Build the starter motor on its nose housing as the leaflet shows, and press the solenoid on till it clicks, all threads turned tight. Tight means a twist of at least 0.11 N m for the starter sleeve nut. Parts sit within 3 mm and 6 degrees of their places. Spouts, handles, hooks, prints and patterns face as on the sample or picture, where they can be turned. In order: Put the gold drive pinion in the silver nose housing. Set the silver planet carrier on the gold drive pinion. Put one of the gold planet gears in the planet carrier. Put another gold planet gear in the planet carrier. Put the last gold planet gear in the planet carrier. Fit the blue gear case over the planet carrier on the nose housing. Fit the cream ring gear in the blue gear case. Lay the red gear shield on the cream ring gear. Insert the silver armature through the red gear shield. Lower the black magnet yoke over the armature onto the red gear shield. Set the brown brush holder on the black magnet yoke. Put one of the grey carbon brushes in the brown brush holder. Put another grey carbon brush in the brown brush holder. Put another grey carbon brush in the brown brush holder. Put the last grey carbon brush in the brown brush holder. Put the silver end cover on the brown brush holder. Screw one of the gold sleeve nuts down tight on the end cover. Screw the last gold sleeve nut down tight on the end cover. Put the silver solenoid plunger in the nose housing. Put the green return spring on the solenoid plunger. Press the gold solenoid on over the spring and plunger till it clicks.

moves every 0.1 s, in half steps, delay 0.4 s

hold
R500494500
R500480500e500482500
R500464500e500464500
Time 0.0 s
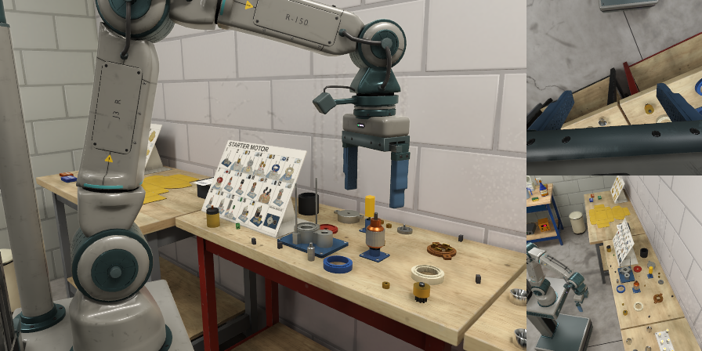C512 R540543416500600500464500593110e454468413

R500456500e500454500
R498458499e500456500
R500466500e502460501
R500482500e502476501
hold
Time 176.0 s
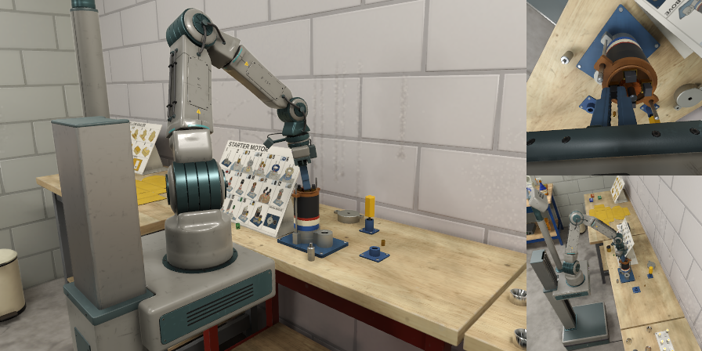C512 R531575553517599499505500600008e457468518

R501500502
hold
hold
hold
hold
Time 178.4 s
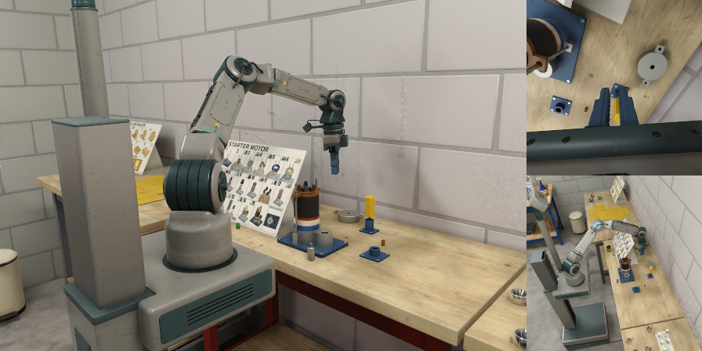C512 R563577593503600498542501591011e488502548

R524584530503508500500
R512570518503504500500
R503548508
R503532500
R500514500
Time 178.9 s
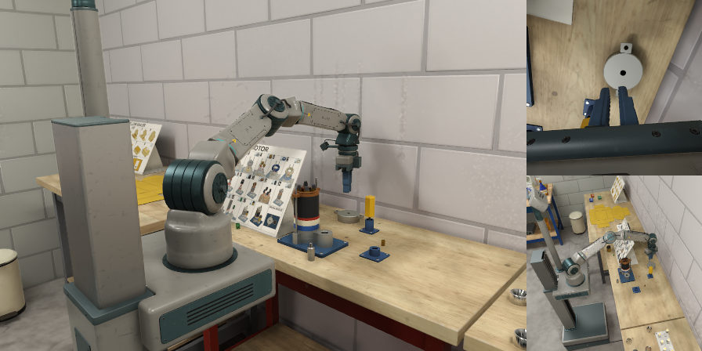C512 R573599605500600499553501585011e506527551

R500504500500502500500
hold
hold
R500506500500500500540
R500512500500500500540
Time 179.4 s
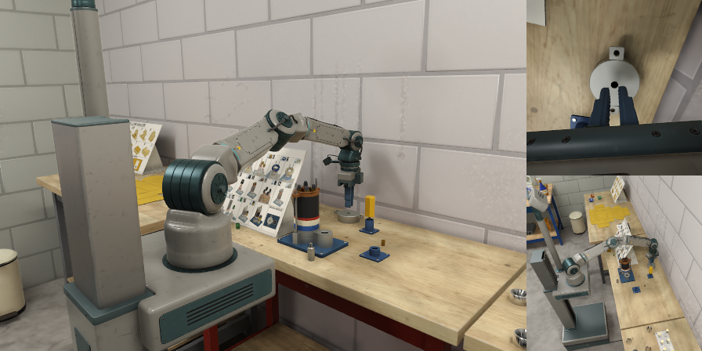C512 R574607606500600500553500585011e507532551

R500518500500500500540
R500518500500500500540
R500520500500500500540e497518505
R500520500500500500513
R500520500
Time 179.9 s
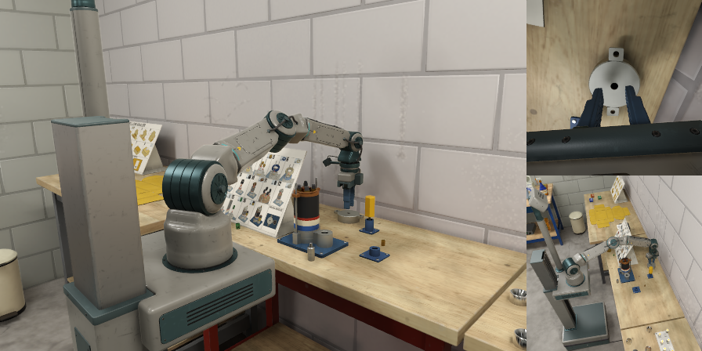C512 R574608606500600500554500584052e508533551

R500518500
R500520500
R500520500
R502518499
R500512500
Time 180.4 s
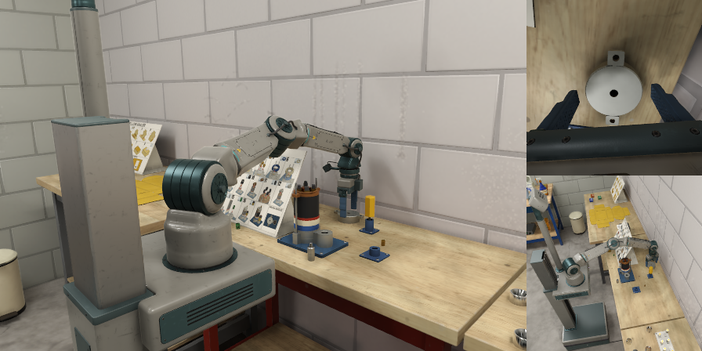C512 R574614607500600500554500584095e508537552

hold
R500500500
hold
hold
R500500500500500500460
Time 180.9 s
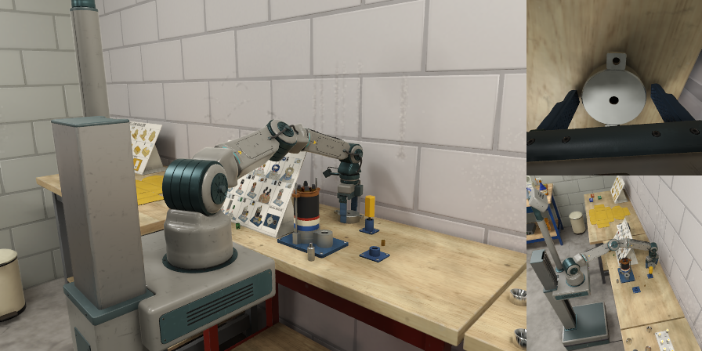C512 R574618607500600500554500584095e508539552

R500500500500500500460
R500500500500500500460
R500500500500500500490
R500498500500500500490
R500486500500500500490
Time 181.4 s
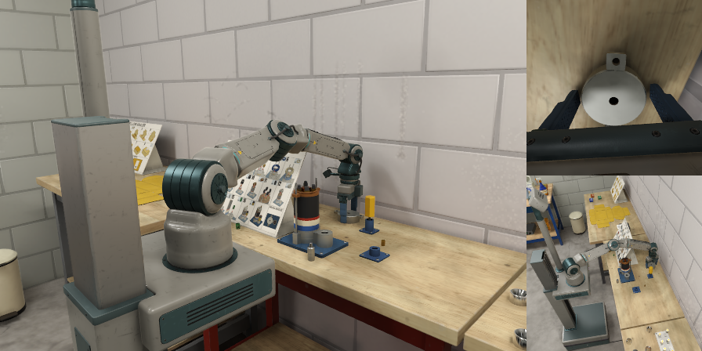C512 R574618607500600500554500584076e508539552

R500468500
R500440500
R499416498500498500500
R495396494500494500500
R489390486500490500500
R478392476500480500500
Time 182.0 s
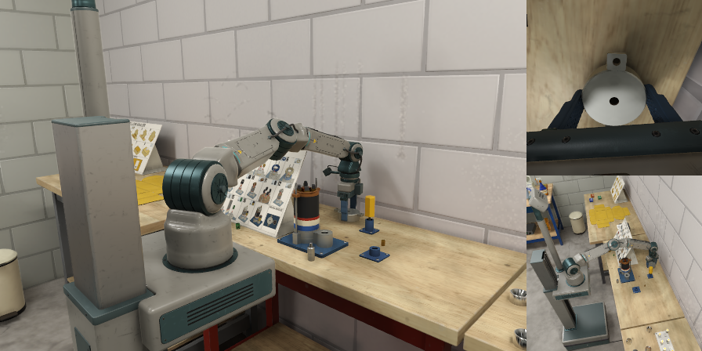C512 R574612607500600500554500584077e508535552

R468400467498470501500
R462412459498464501500e445414485
R459424456500462500500e444418484
R459438456500462500500
R459448456498462501500
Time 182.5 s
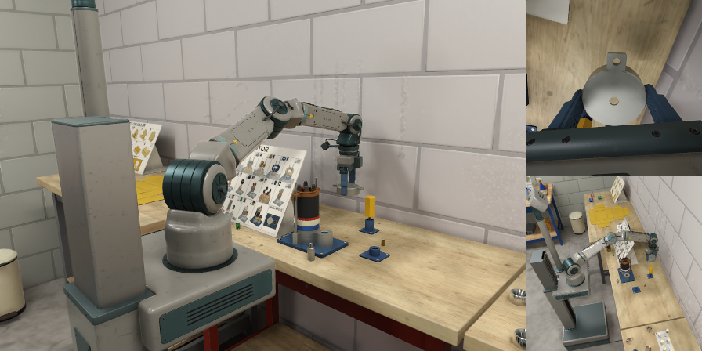C512 R570584602500600500541500591077e500514549

R459456456498460501500
R458460454500460500500
R458464454500462500500
R458468454499462498500
R461472454499460498500
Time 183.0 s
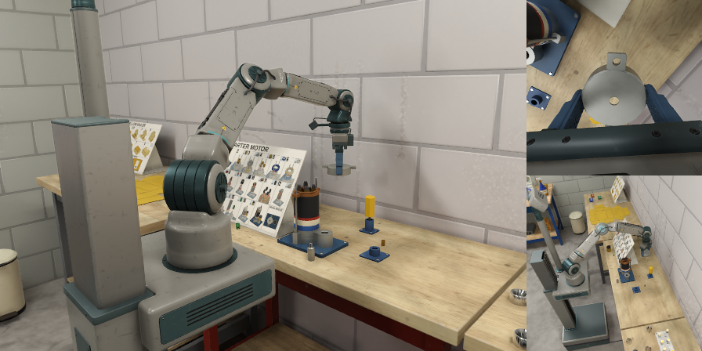C512 R559569590499600500507500600077e487494543

R459474456498460501500
R459478456498462501500e471456457
R461482454500462500500e469458455
R458484454500462500500
R460488453500462500500
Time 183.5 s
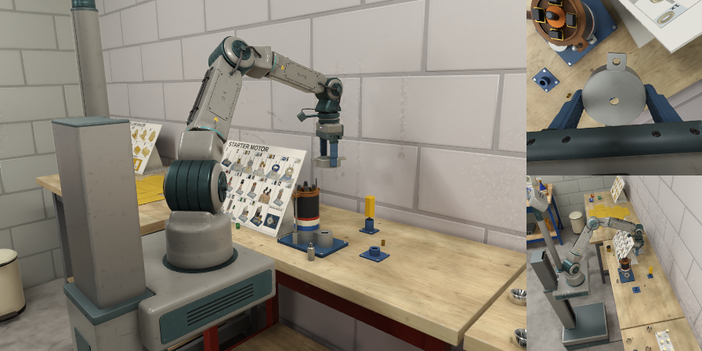C512 R548561578500600500470500596077e477479531

R459496456498462501500
R461504457498462501500
R464514462500466500500
R471526467500472500500
R481542479500482500500
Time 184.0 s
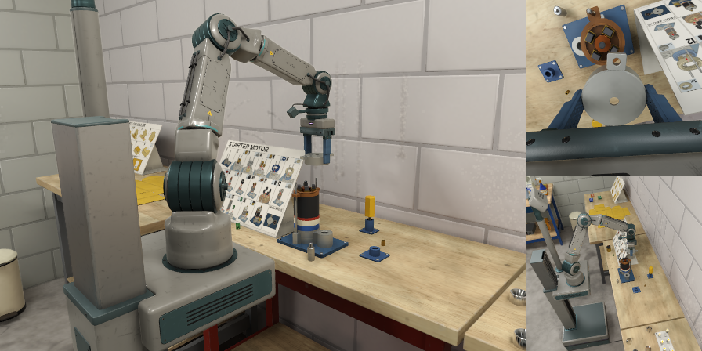C512 R537558566500600500439500579077e471468518

R490550490498490501500
R496542495
R500528497
hold
R500504500
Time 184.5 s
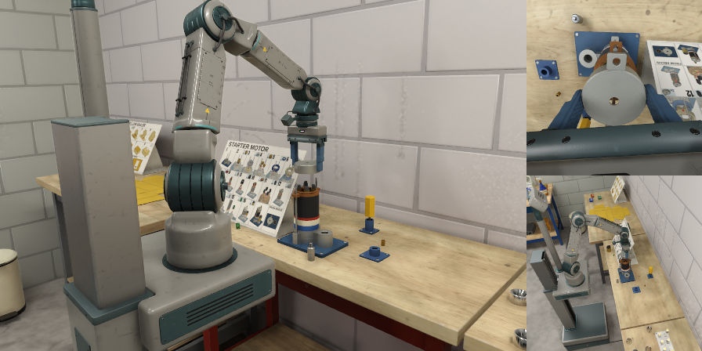C512 R531565559500600500423500564077e470465512

hold
hold
hold
R500502500
R501508502
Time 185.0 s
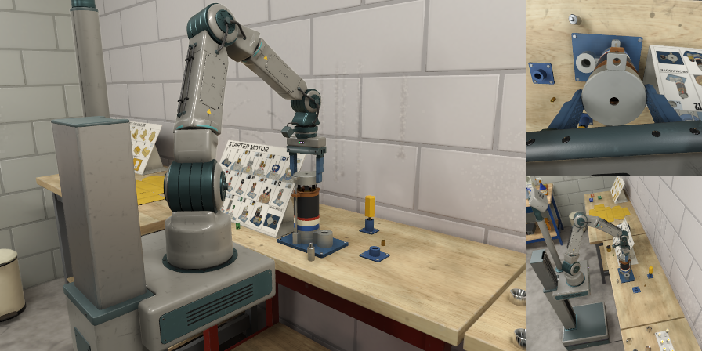C512 R531571559500600500423500564077e471466514

R500510500
R500510500
R500510500
R500510500
R500510500
R499510498
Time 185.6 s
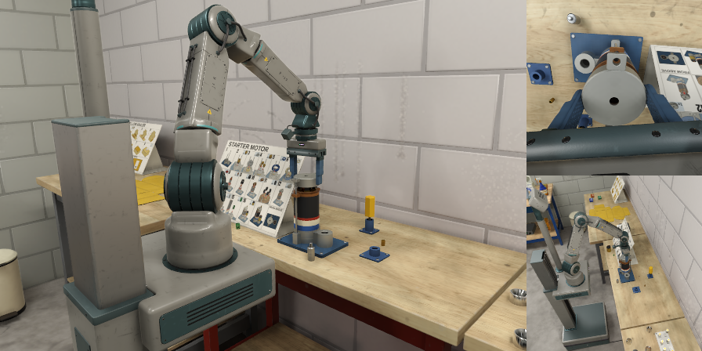C512 R531573559500600500423500564077e471467515

R499510498
R500510500
R502510499
R502510499
hold
